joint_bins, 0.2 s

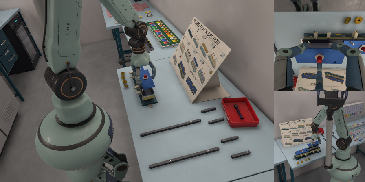R joints -27 10 135 -6 31 -29, 292 148 119, 0 -1 -100, 50 87 -1, 74, tips 0 -42 147, 37 24 146, -42 24 150. Torso joints 308. Base. Camera 179 -620 677, 7 77 -63, 97 -20 -13

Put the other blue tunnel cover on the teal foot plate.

123 132 129 126 122 134 106 128 128 128 128 128 128 128 128 128 128 128 128 128
